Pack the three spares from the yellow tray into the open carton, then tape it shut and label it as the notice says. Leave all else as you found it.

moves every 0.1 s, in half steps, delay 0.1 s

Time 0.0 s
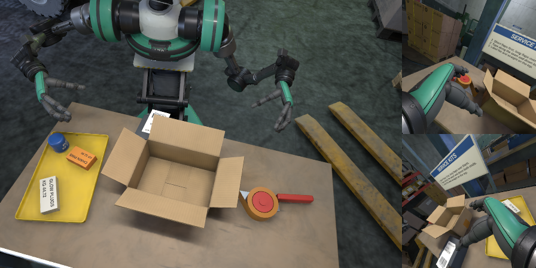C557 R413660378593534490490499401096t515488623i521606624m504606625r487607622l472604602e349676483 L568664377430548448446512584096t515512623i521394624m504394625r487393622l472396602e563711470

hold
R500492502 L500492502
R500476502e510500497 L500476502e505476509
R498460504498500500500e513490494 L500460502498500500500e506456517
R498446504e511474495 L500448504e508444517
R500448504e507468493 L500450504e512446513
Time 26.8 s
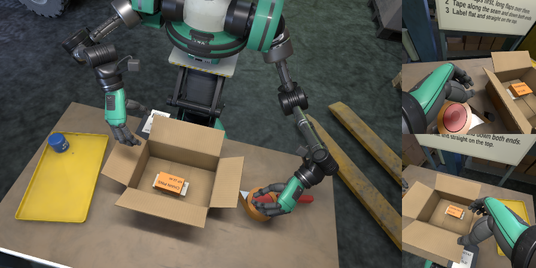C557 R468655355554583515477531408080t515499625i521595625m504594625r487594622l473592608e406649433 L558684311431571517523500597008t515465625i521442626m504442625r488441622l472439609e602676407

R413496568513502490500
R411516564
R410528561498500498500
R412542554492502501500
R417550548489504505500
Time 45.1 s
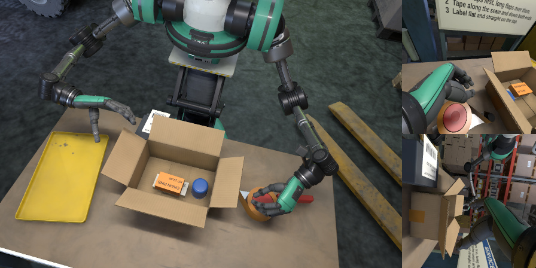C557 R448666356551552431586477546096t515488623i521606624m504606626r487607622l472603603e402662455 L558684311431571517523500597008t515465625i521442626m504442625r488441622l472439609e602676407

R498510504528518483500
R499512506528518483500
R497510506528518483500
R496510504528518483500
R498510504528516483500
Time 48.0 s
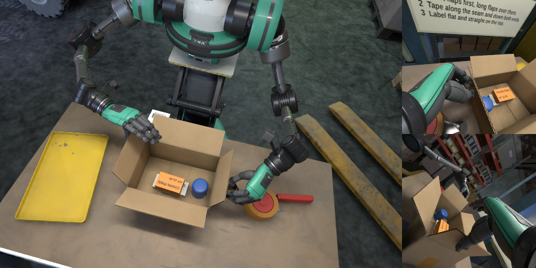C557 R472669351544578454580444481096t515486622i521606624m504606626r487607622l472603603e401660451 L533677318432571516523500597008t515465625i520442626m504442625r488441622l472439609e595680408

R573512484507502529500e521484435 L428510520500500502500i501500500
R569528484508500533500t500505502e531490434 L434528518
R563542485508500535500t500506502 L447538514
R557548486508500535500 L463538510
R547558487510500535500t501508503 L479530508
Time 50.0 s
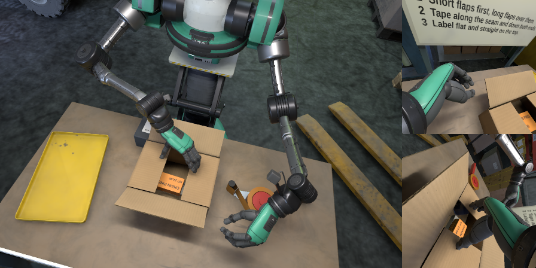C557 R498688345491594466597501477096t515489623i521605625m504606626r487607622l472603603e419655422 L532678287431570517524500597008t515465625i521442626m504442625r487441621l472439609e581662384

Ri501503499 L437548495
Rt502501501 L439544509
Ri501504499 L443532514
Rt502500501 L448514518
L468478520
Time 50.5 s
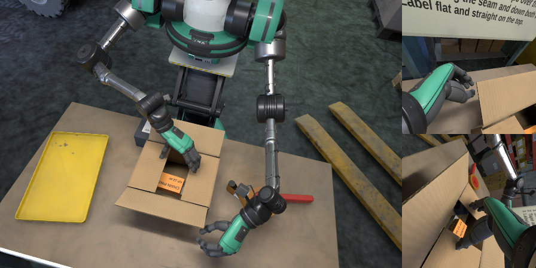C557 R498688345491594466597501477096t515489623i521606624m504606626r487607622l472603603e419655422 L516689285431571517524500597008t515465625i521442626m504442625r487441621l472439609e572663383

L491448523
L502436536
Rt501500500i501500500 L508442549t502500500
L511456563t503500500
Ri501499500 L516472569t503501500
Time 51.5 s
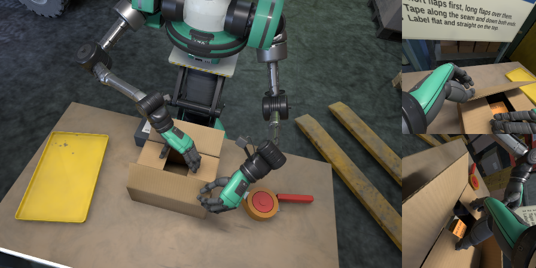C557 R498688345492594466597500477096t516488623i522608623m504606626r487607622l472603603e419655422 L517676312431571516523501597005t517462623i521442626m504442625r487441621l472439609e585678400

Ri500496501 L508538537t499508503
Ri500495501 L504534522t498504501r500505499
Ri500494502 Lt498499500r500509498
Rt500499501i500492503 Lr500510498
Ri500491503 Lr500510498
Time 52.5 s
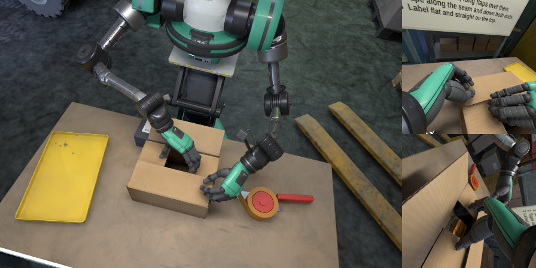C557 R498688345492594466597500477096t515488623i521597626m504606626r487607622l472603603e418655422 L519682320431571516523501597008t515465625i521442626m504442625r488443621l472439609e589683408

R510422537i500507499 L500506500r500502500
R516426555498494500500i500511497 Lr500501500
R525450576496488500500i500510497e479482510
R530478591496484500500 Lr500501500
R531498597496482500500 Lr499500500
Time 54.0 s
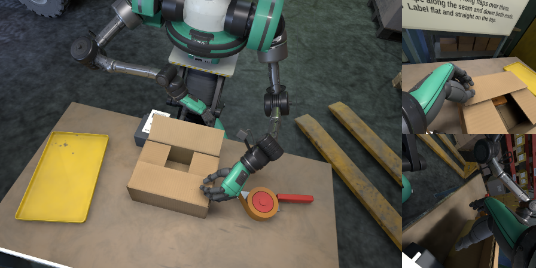C557 R510694383501591459600500503096t515488623i521606624m504606626r487607622l472603603e410660434 L519682320431571516523501597008t515465625i521442626m504442625r487442621l472439609e589683408

R489444457505506506500e510472465 Lr500497501
R487440457505508507500e514470460
R486444451505510507500e516470462
R484456443507510507500l498502499e518472462 Lr499497501
R481470436507512505500
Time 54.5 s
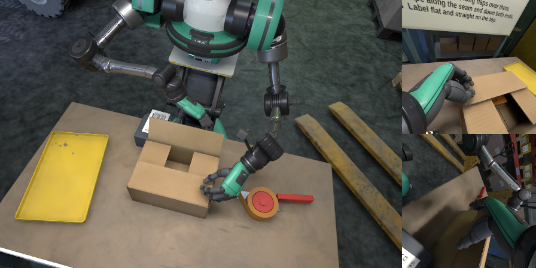C557 R507682371493592462600506497096t515488623i521606624m504606626r487607622l473604603e413653425 L519682320431571516523501597008t515465625i521442626m504442625r488442621l472439609e589683408

R476488430506512501500
R474504430508514497500 Lr499497502
R472524435507514495500 Lr499497502
R471536443505516493500r497497501l500499500
R475542455505514493500r497495501
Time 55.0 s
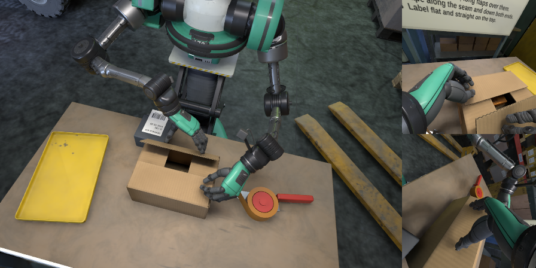C557 R501680354489595470599507488096t515488623i521606624m504607626r490610621l471605602e418650419 L519682321431571516523501597008t515465625i521442626m504442625r487441622l472439609e589683408

R479536470504512496500 Lr500498501
R488524485m497496501r500499500l501498501
Rm497495501r500501500
R498510498500502502500m497494501
Rm498494501 Lr499498501
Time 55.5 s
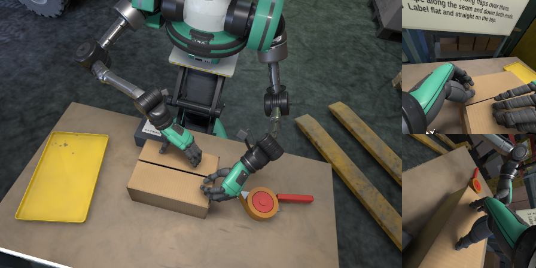C557 R498686348492596473598503481096t515488623i521606624m505610624r487606622l472603603e419652420 L519682320431571516523501597008t515465625i521442626m504442625r488441622l472439609e589683408

R498494504m499494502 L499496488
R500470514m499494502 L503476473
R501444524500502500500 L513456456
R504420534498500496500m500496501 L525444441r500498500
R505418530491500489500m501498500 L547450438t500505500i500495500m500494500r500495499l500494500
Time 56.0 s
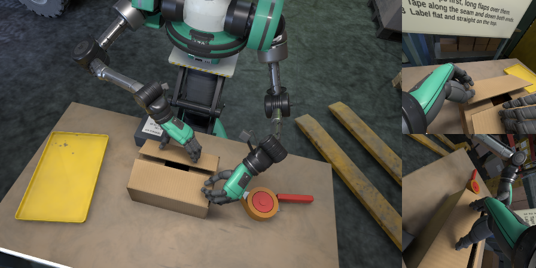C557 R498679350492596473598502480096t515488623i521606624m503604626r487607622l473602603e417650420 L520677316431571516523500597008t515465625i521442626m504442625r487440623l472439609e588680403

R506438517485498478500m501502499 L572472445496498500500t500510500i500489500m500489500r501491499l499489500
R507460505482498470500m501503499 L587504468492494499500t500515500i500484500m500486500r501490499l501489500
R508472499480498468500m501503499e478520537 L590532498490488497500t500515500i500485500m500485500r500489500l500487500
R507478495478498468500 L591548520487488495500r500490500l500489500
R506478495478498468500m500501500 L592548528487490495500
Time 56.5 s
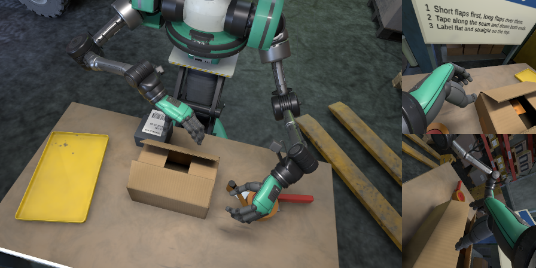C557 R500663353512591460596479483096t515488623i521606624m504605625r487607622l473602603e411651427 L539674305431572510519504598038t515479625i521426626m504427625r488428621l473426610e594675401

R506478497480498468500 L594544530489490495500
R507480495480498468500 L594538532491494495500
R507480493480498468500 L596534533491496495500
R507480493480498468500 L596528533493498495500
R505480493480500468500 L596526533495500494500
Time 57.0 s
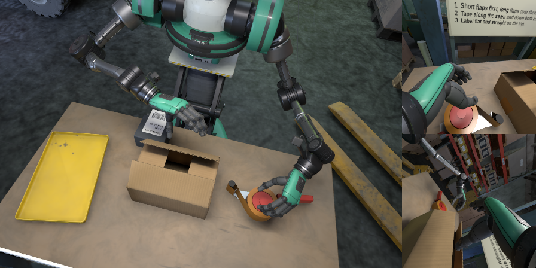C557 R503657351539574445585449491096t515488623i521606624m504606625r487607622l473602603e409659436 L565685313434575498512514598047t515484625i521422626m504422625r488421622l472419610e605681419

R501482494480504468500 L598528531495500494500
R495482491482508468500 L598532527
R491482489486512467500 L595532523498498496500
R484484486488516469500 L583528519498498496500
R480486484490520469500 L564522515500498496500
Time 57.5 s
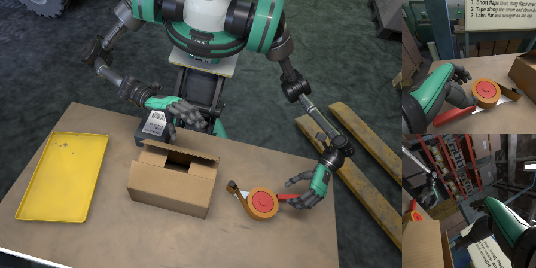C557 R503650349554550432565424497096t515488623i521606624m504606625r487607622l473602603e413670444 L591693322437577494511517598048t515484625i521422626m504422625r488421622l472419610e612680429

R474488485495522470500 L539514510
R470490483499524472500 L517504504
R468490482501526476500
R470490485503526477500e437438493
R466490486504526479500e422410483
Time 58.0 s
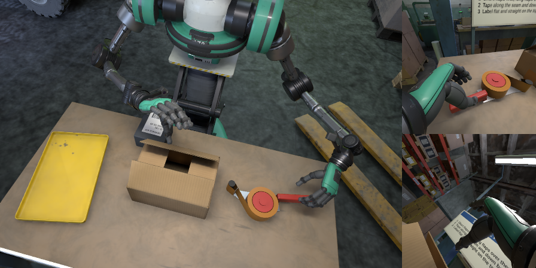C557 R496647343549533420542410488096t515488623i521606624m504606625r487607622l473602603e417677451 L601697324438578493511517598048t515484625i521422626m504422625r488421622l472419610e613679431

R456498481510530481500
R456496481514530480500 L500500500
R456498485516530484500
R456500487521528488500
R457502491527524491500
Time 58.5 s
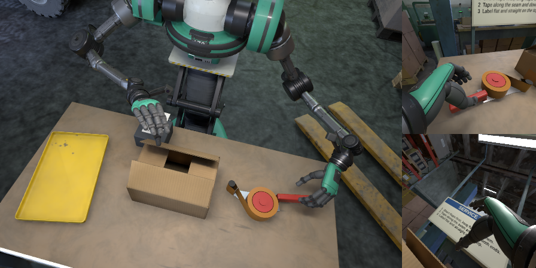C557 R484645338533534412520406471096t515488623i521606624m504606625r487607622l473602603e404661447 L601697324438578493511517598048t515484625i521422626m504422625r488421622l472419610e613679431

R461504494532520494500
R466508498534514500500
R470510503537508504500
R477510509537502506500
R481512510537498508500
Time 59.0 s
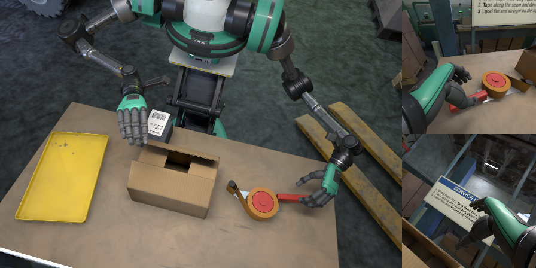C557 R474648337519558421511419442096t515488623i521606624m504606625r487607622l473602603e398648446 L601697324438578493511517598048t515484625i521422626m504422625r488421622l472419610e613679431

R485514510535494510500
R487516512536492512500
R487516512536492512500
R487514512538492512500
R489516511538492512500e498456486
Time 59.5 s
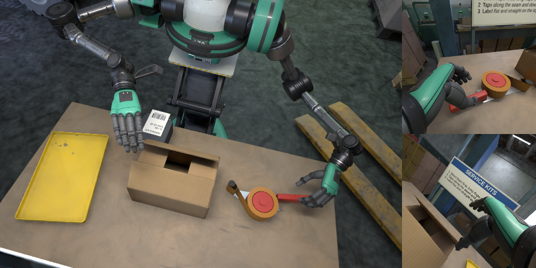C557 R469653341515582445522443420096t515488623i521606624m504606625r487607622l473602603e394634445 L601697324438578493511517598048t515484625i521422626m504422625r488421622l472419610e613679431

R489516511535492510500
R489516511535492510500
R491514511531492511500
R495512509525494507500
R496508504519496504500 L500500500
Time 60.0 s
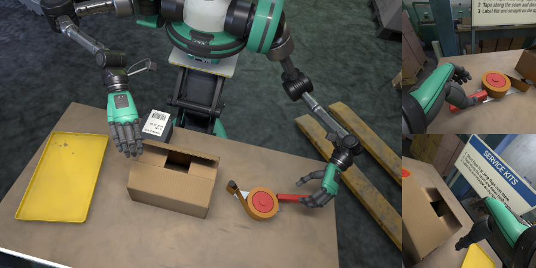C557 R466658345508597475533474409096t515488623i521606624m504606625r487607622l473602603e395626441 L601697324438578493511517598048t515484625i521422626m504422625r488421622l472419610e614680431

R498502502508498503500
hold
R500500502500500500500
hold
hold
L492518503
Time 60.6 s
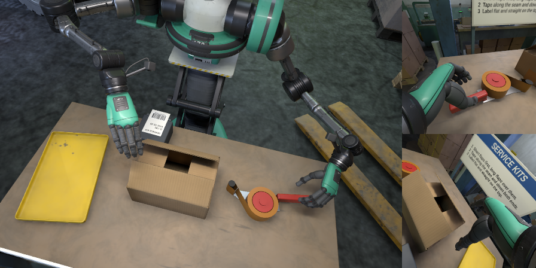C557 R465659346506598484535483408096t515488623i521606624m504606625r487607622l473602603e396625439 L601697324438578493511517598048t515484625i521422626m504422625r488421622l472419610e613680431

L484538504t500495500i500503500m500503500r500503500l500501500
L480550504t500493500i500505500m500505500r500505500l500503500
L480550504500502498500i500505500m500505500r500505500l500503500
L482546502t500499500i500501500m500501500r500504500l500504500
L484538500t501491498i499505499m500502499l500505500
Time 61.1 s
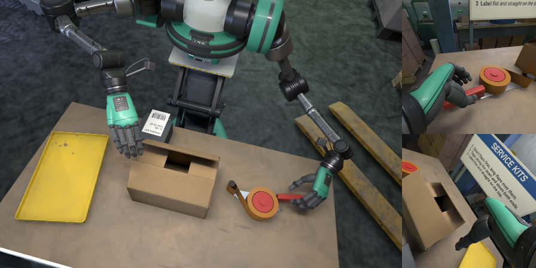C557 R465659346506598484535483408096t515488623i521606624m504606625r487607622l473602603e396625439 L597706325439579494512517598037t515478625i521427626m504426625r488426622l472421610e610682432

L486534500t500499500i500502500m500502500l500500499
L488528499t501494499i500504500m500502500l500502500
L492516499t500504501i500499501
L496506500i500499500l500502500
hold
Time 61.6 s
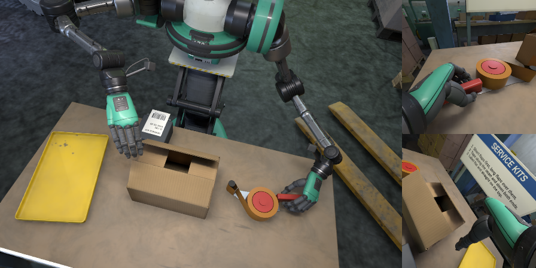C557 R465659346506598484535483408096t515488623i521606624m504606625r487607622l473602603e396625439 L593715324439579494512517598030t515474624i521430626m504428625r488428622l472425609e607684432

Lt500497500i500505500m500502500r500503500l500502500
Lt500494500m500504500r500505500l500505500
Li500506500m500504500r500505500l500505500
Lt500495500i500506500m500504501r500505500l500505500
Lt500495500i500506500m500504501r500505500l500505500
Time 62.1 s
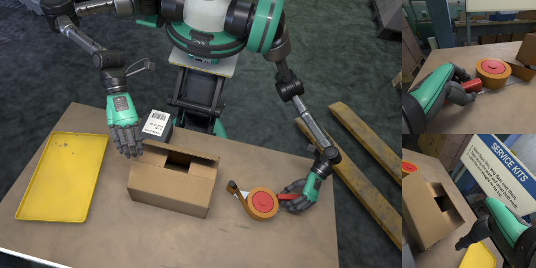C557 R465659346506598483535483408096t515488623i521606624m504606625r487607622l473602603e396625439 L593715324439579494512517598024t515472625i521434626m504432625r488432622l473430609e607684432

Lt499500500i500501500m500505500r500505500l500505500
Lm500506499r500505500l500505500
Lt500500499m500506499r500505500l500505500
Li500501499m500505500r500505500l500505500
Lt501490497i500507498m500501499
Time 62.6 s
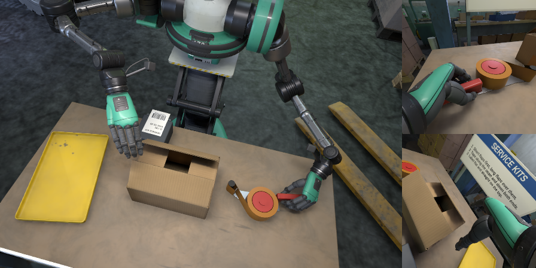C557 R465659346506598484535483408096t515488623i521606624m504606625r487607622l473602603e396625439 L593715324439579494512517598020t515472625i521435626m504439625r488440622l473438609e607684432

Lt502474492i499514496m500504498
Lt504461484i499520493m500508496
L500498500t504460481i499522491m500510495r501506497
Lt504461481i499524490m501511495r501508497l500501500
hold
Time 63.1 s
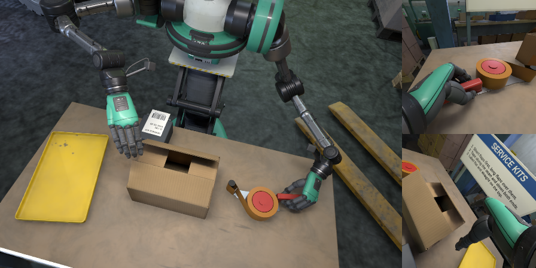C557 R465659346506598484535483408096t515488623i521606624m504606625r487607622l473602603e396625439 L593715325439579494512517598016t516469624i522437626m504439625r488442622l473441609e607684433

Lr500507497
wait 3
L500496500
L500496500498500500500
hold
hold
L500470502
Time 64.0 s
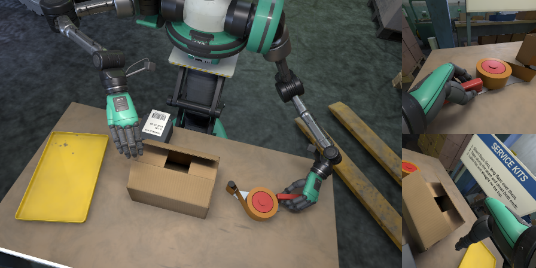C557 R465659346506598484535483408096t515488623i521606624m504606625r487607622l473602603e396625439 L593715324439579494512517598016t517469624i524437626m505440625r487443621l473442609e607684432

L498442502t501462481i496525490
L496422502498500496500
L494410505495500493500
L487402508488498485500
L475404511482498480500
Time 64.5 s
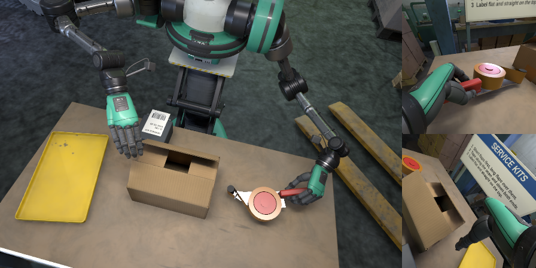C557 R465660346506598484535483408096t515488623i521606624m504606625r487607622l473602603e396625439 L593700325442581492512518598015t517468624i515436626m504439625r487445620l473442609e611682433

L471412513479498474500t500464482i504527489m501512495r501503499
L469418514479498472500
L467422512479498472500
L469424510479498472500t501459480i492518492m500511495e506492495
R500498500 L466422504479498470500t506457480i491511495m500510495l501502499
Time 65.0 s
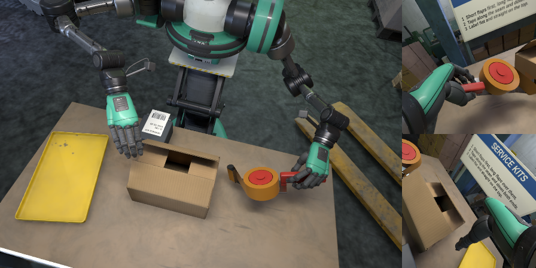C557 R465660346506598484535483408096t515488623i521606624m504606625r487607622l473602603e396625439 L587678327465590476516531594015t512473625i529446624m505440625r488446620l472442609e616679437

L464422502479498470500
L464422498479500470500t508457479i496515493
L463420494481500472500
L461418490481500472500
L458418487481500472500t507458480i498518492l501500500
